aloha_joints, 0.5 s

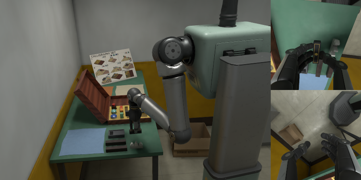R joints 86 47 -110 106 -68 -9 8, 470 -247 158, 0 0 -100, -77 64 0, 30, tips 0 -25 145, 23 23 147, 0 23 146, -23 23 146. L joints -20 -7 18 123 10 -99 -36, 327 333 80, 5 -1 -100, -99 12 -5, 15, tips 0 18 145, 23 -15 147, 0 -15 146, -23 -14 147. Torso joints 889. Base. Camera -769 545 858, 89 -18 -42, -22 -98 -4
[-0.346, -0.115, 0.316, 2.146, 0.175, -1.734, -0.630, 0.12, 0.000, 0.018, 0.145, 0.023, -0.015, 0.147, 0.000, -0.015, 0.146, -0.023, -0.014, 0.147, 1.498, 0.814, -1.919, 1.853, -1.194, -0.156, 0.146, 0.24, 0.000, -0.025, 0.145, 0.023, 0.023, 0.147, 0.000, 0.023, 0.146, -0.023, 0.023, 0.146, 0.889, 0.000, 0.000, 0.000]

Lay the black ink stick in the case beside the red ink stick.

[-0.192, 0.044, 0.125, 2.011, 0.277, -1.782, -0.153, 0.00, 0.000, 0.005, 0.140, 0.023, -0.008, 0.145, 0.000, -0.010, 0.144, -0.023, -0.005, 0.144, 1.498, 0.815, -1.919, 1.854, -1.194, -0.156, 0.146, 0.24, 0.000, -0.025, 0.145, 0.023, 0.023, 0.146, 0.000, 0.023, 0.147, -0.023, 0.022, 0.146, 0.889, 0.000, 0.000, 0.000]
